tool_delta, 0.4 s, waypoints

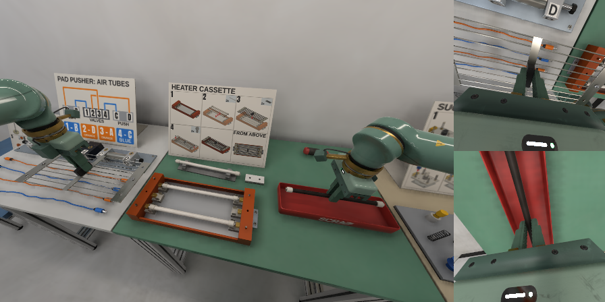R 313 400 239, 0 100 0, 19 0 98, 11. L -442 350 310, 0 100 0, 98 0 -20, 14. Base. Head -8 43. Camera 473, 0 68 73, 100 0 0

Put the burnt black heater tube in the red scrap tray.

R488500541500500499489 L501499500500500500486 B500500500 E501500
